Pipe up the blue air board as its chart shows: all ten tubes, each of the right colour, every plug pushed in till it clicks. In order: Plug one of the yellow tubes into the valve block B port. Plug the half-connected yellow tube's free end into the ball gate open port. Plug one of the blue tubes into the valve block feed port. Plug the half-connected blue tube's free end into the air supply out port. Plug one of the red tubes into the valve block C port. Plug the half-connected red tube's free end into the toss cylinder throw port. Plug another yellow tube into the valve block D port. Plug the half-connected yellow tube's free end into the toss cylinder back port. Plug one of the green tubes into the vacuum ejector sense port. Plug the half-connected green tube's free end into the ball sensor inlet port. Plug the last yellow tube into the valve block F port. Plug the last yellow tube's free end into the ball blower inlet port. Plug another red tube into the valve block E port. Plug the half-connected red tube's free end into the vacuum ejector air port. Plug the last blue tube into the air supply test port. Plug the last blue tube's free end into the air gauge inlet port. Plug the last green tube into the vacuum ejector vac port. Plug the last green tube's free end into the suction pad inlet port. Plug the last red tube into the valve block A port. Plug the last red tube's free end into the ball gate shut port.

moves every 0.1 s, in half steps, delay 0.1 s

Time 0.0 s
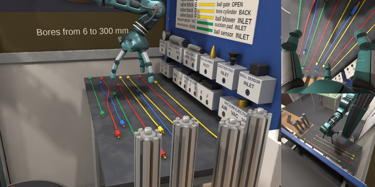C520 R497564480500600500598500519148t500416653i573542653m427542653e453481482

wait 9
R500502504
R503508522504500494500t500506500i495497500m505497500
R508516546508500488500t500512500i490494500m510494500
R505526568513500485500i490494500m510494500
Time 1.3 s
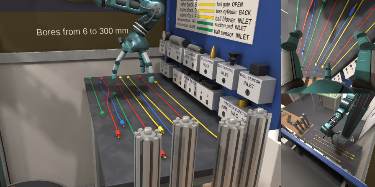C520 R498565485504600503598496519140t500422653i568539653m432539653e451484484

R504530584517502483500t500509500i491495500m509495500
R496534594519502483500t500506500i491495500m509495500
R488532596521502483500t500505500i491495500m509495500
R476530595523502485500t500505500i491495500m509495500
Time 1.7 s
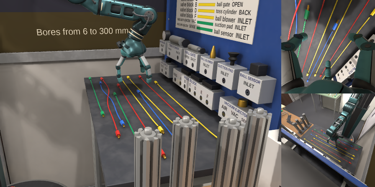C520 R498572504516597515597481516115t500432653i556533653m444533653e443493489

R466528593523502487500t500507500i491495500m509495500
R456526588522502489500t500508500i490495500m510494500
R448524584524502491500t500508500i490494500m510494500
R437520579524502495500t500508500i490494500m510494500
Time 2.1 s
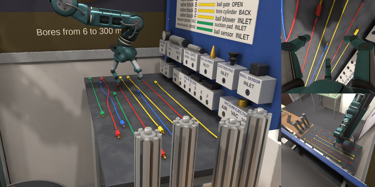C520 R490577524524592530595471510093t500441653i546526653m455526653e430503493

R429516573522502497500t500508500i490494495m510494495
R421512565522500499500t500508500i490494490m510494490
R420510557522500499500t500508500i490494486m510494486
R422508547520500501500t500511496i490494488m510494488
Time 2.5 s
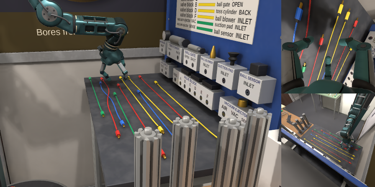C520 R474580538526586544595469505066t500450653i532519644m468519644e415512492

R428504537518500503500t500512491i490494493m510494493
R441500526514500505500t500512488i491495497m509495497
R453500518510500504500t500512487i492495499m509495499
R474500509t500510491m505497499
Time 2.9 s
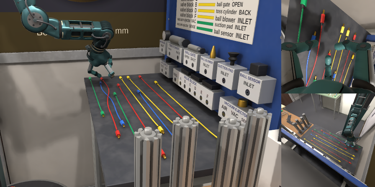C520 R461580545524582552596471501039t500466641i521512637m479512637e404515490

Rt500508496i495497500m505497500
Rt500506499
Rt500505500m502499500
Rt500505500
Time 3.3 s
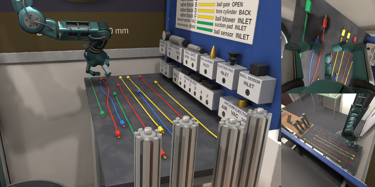C520 R460580545524582552596471501026t500475637i517510637m483510637e403516490

R500500500t500502499i499500499m501500499 B500500499
Rt500503499i497498498m504498498 B502500494
Rt500503500i500500499m501500500 B505500484
Rt500502500i498499499m502499499 B508500471
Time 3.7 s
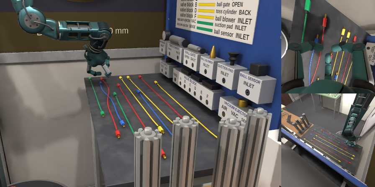C520 R461580543525582552596471500020t500479636i515509636m485508636e404516489

Rt500504499i496498498m504498498 B512500460
Rt500501500i501501501m498501501 B515499450
R502500498 B517499441
R502500498t500500501 B519499434
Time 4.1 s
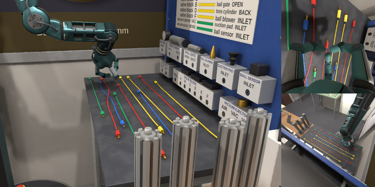C520 R476580530532582548595471486019t500481636i515509636m485509636e411516484

B522499428
B523498423
R502500498 B524498419
B524498419
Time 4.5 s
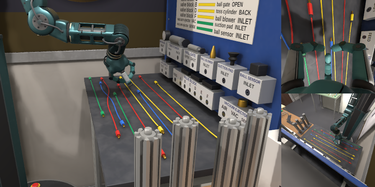C520 R494580504542582540589471466021t500481636i516509636m484509637e421516474

B524498420
B523498421
B522498425
B521498430
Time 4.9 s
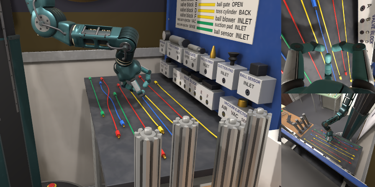C520 R507580474550582529579471446021t500481636i516509636m484509637e428516461

B519499437
B517499445
B514499453
R500500503 B511499463
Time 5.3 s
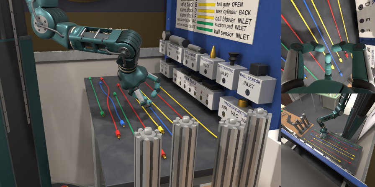C520 R511580450554582521569471434021t500481636i516509636m484509637e432516451

B508499474
B504500486
R500498503 B502500497
B502500508
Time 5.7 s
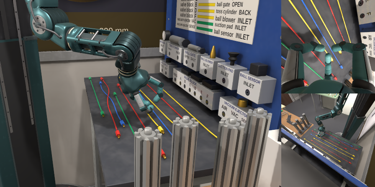C520 R512580444555582518566471430021t500481636i516509636m484509637e433516448

B505500519
B508500531
R503502500 B511500541
B514500551
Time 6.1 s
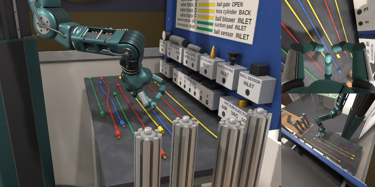C520 R516580451553582522571471436021t500481636i516509636m484509637e437516449

R501502502 B517500560
B519501568
R500500503 B520501574
B521501578
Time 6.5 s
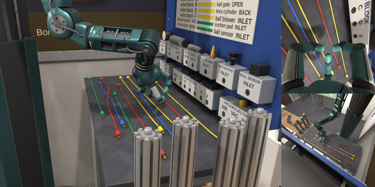C520 R524580470548582531581471450021t500481636i516509636m484509637e446516453

B522501582
B523502585
B523502586
B523502584
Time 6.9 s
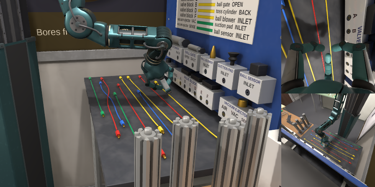C520 R528580495540582542591471470021t500481636i516509636m484509637e457516461

B522502581
B521502577
B520501571
B518501563
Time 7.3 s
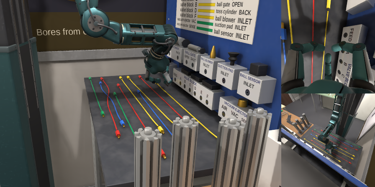C520 R527580519529582550595471491021t500481636i516509636m484509637e465516470

B516501556
B513501548
B510501537
R500500498 B507501525
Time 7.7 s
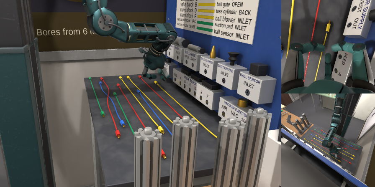C520 R523580534522582553596471505021t500481636i516509636m484509637e469516476

B504500514
hold
R500498498
hold
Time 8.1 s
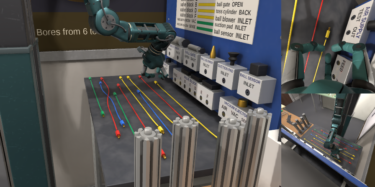C520 R522580537520582554595471508021t500481636i516509636m484509637e470516478

hold
hold
R493516513498502498500
R489532527496502496500
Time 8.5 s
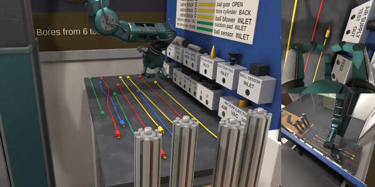C520 R522581537521582553595471507021t500481636i516509636m484509637e469516478

R500534542494500499500
R515528552493500505500
R518530540495500506500
R512538521498500504500
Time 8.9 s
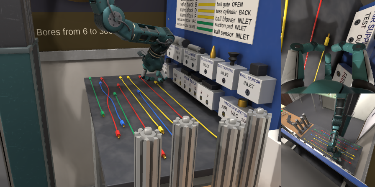C520 R524588546520584550596472508021t500481636i516509636m484509637e477512485

R505534507498500502500
R502524500t500503500i498499500m503499500
R498514498t500505500i496498500m504497500
Rt500505500
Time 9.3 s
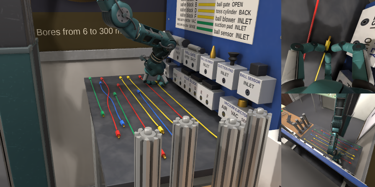C520 R525593547520585549596473508017t500484636i515509636m486508636e481510488

R498514500t500504500i496497500m504498500
Rt500504500i496497500m504498500
Rt500501501i498499500
R498514500t500501499i497498498m502499499
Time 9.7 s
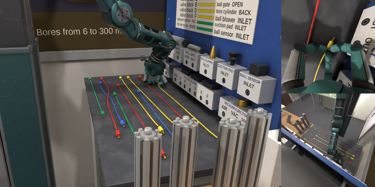C520 R525593547520585549596473508010t500487637i512507637m489507636e481510488

Rt500503498i494497497m504498497
R498512502
R498506500t500504498i495497497m505497497
R498498500i495497498
R498486500t500505497i495497498m506496496
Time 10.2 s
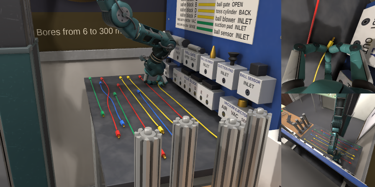C520 R525593547520585549596473508007t500487636i509505634m489506636e480510488

R498470500t500506496i496497498m507496495
R498452498i496497498m507496495
R498446498t500507495i495497497m508495494
R500464500
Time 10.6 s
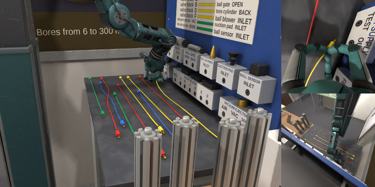C520 R524586547520585549596473508002t500489635i506503633m491505635e477512485

Rt500507496i495497497m509495494
hold
R502500500t500508495i494496496m510494493
Rt500509494i493496495m511494492
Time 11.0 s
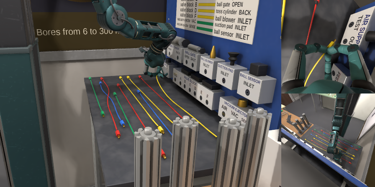C520 R524583547519585549596473508001t500490636i505503633m491505636e477512485

Ri492496494m512493491
R498494498500502500500t500510493i491495493m513493490
R499482492502510500500
R500472480504520498500t500511492i490494492m514492488
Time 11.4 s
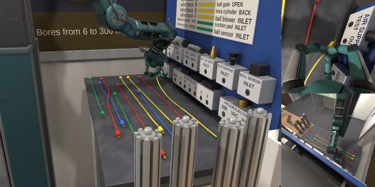C520 R524582547520585549596473507001t500490636i505503633m491505636e475513484

R502472458506528497500t500512492m515491488
R502478440506532497500t500512491i489494491m515491487
R505484430509534495500t500513491i488493490m516491486
R509484433509536495500t500513490i487493489m517490485
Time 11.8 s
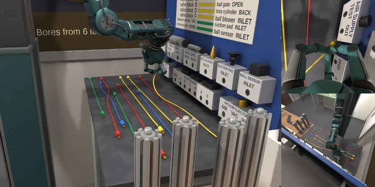C520 R525576537531582547595472486001t500490637i505503634m491505636e464517475

R511482437509536495500t500514489i487492488
R510482441507536495500i486492488m518489484
R508490439505538494500t500514490i487492489m517490485
R507502436505538492500t500514489i486492488m518490484
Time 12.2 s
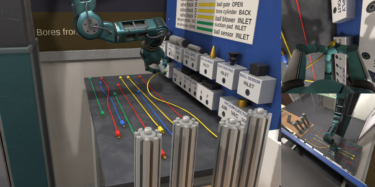C520 R528573524546578542587470460001t500490637i505503634m491505637e453518469

R505518430505536492500
R504530428503536492500t500515489
R505538434501538494500
R510540445501536494500t500516487i484491485m520488481
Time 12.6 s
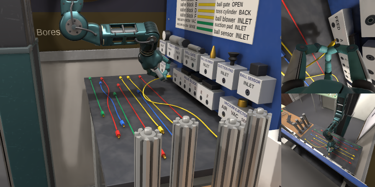C520 R529577509559575529572468438001t500490637i505503634m491505637e443518466

R518532462501532494500t500515488i485492487m519489483
R522522478501528494500t500516487i484491485m520488481
R523512492501524494500t500518485i482490482m522487478
R518506500500518496500t500517487i484491485m521488481
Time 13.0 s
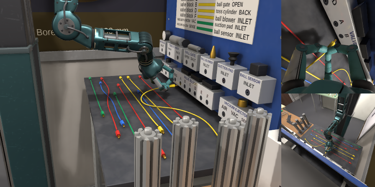C520 R533583501567572516554466423001t500490637i505503634m491505637e441518466

R512502501t500515489i486492488m518490484
hold
Rt500515488m518489483
hold
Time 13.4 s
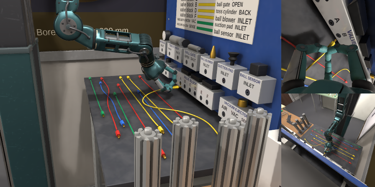C520 R535583501569571512549465420000t500490638i505503635m491505638e442518466

R502498502500498500500
R511492507498492502500
R521490510498490502500
R520498504
R514506499
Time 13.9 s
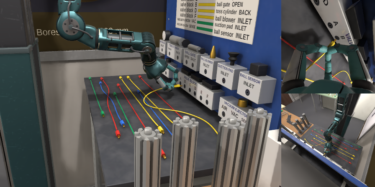C520 R538582502568572514553465423000t500490638i505503635m491505638e446518467

R510510497
R510506497
R506498501503500494500
R506492505503500488500i485491487
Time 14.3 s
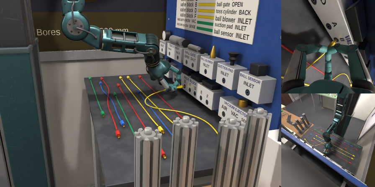C520 R540583502568572515554465423000t500490638i505503635m491505638e447518467

R510494505504500484500i486492487
R515496506503500486500t500516487i484491485m520488481
Rt500518485i482490482m522487478
Rt500519483i480489480m524486475
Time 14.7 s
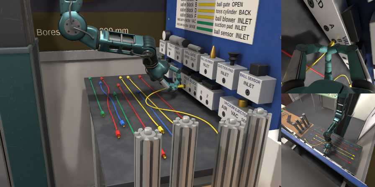C520 R541583503574565516550462422000t500490638i505503635m491505637e446518467

Rt500520483
hold
R510496501
R518496504
R524494504
R529494507500500496500
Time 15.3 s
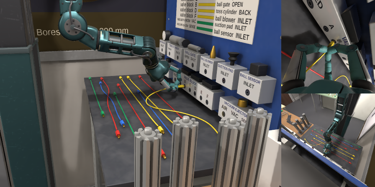C520 R541583503574566516551462422000t500490638i505503635m491505637e447518467

R531494507
hold
hold
hold
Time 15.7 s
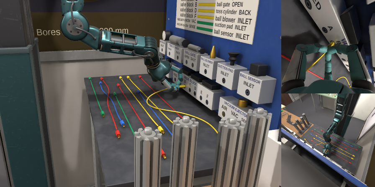C520 R543583503574565516551462422000t500490638i505503635m491505637e448518467

R512496503500500498500t500519484i481489481m523487476
R502498500500500500500t500511490i489494489m515491485
R500498500t500498497i503502498m501499495
R498496500t500491500i511506502m493504499
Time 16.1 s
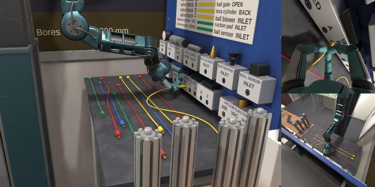C520 R543583503574565516551462423001t500490637i505503634m491505637e447518467

R492490499t500490500i512507502m492505499
R484484498t500491501i509505503m491505501
R476480496t500497500m496502501
R469476487498500500500
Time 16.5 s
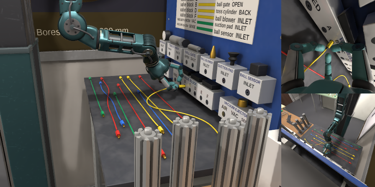C520 R540579503574565516551462423022t500480637i516509636m483510636e444518466

R468476462498508500500
R474478437498514502500t500501500
R495488413498518502500
R517498399498520502500m501500500
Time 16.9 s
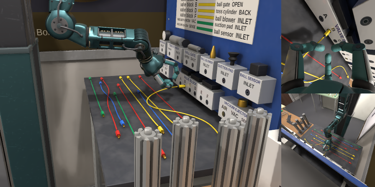C520 R535575490575566510545461419021t500481637i516509636m483510637e436517467

R531504393496520502500
R538506391496520502500
R538506391496520502500
R536506391496520504500
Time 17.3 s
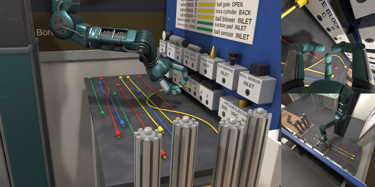C520 R542576468574567498533460415021t500481637i516509636m483510636e442518470

R534504389498520504500
R530502390498520504500
R528500390496522504500
R526500390496522504500
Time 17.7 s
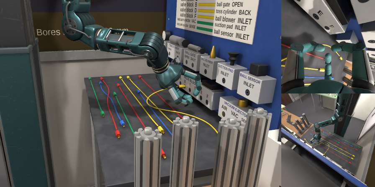C520 R548577444572568487522460411021t500481637i516509636m484510636e453518466

R524498388498520502500
R522496390498520502500
R520494389496520504500
R520492389496520504500
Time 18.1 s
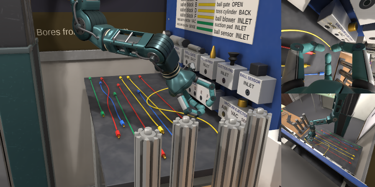C520 R553576420568569475510458410021t500481637i516509636m484510636e463517458

R520492389498520504500
R521492392498520502500
R521494400498520502500
R521500412498518504500
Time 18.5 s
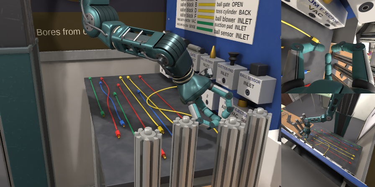C520 R557575397563570465498457410021t500481637i516509636m484510636e473512446

R521506432498516504500
R519510454498512502500
R510508477498508502500
R505502492
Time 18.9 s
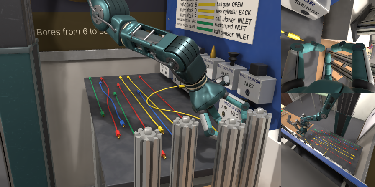C520 R560576386558570459491456411021t500481637i516509636m484510636e480507438

R500500500
hold
R498502502500500498500
R495512514501506492500
